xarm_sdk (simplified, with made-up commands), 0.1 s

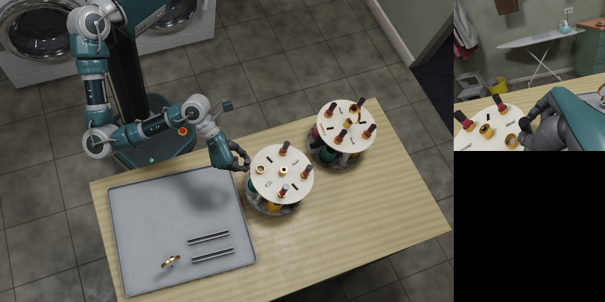R 638 -121 1049, 57 47 -67, 64 -77 0, 6, tips 15 31 124, 16 59 126, 7 45 63, -10 43 56, -22 42 51. Base. Camera 853 -566 2175, -23 35 -91, 75 66 7
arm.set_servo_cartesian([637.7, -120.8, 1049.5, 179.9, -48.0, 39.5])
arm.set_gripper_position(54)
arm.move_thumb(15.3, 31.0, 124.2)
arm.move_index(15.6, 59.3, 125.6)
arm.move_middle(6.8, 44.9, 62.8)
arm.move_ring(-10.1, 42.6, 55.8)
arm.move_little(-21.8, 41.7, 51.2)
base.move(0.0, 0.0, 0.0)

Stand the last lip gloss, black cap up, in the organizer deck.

arm.set_servo_cartesian([660.7, -97.4, 1060.6, 180.0, -48.0, 41.4])
arm.set_gripper_position(0)
arm.move_thumb(16.6, 46.6, 119.5)
arm.move_index(17.9, 44.4, 120.4)
arm.move_middle(6.8, 44.8, 62.7)
arm.move_ring(-10.1, 43.3, 55.4)
arm.move_little(-21.2, 41.0, 51.3)
base.move(0.0, 0.2, 0.0)
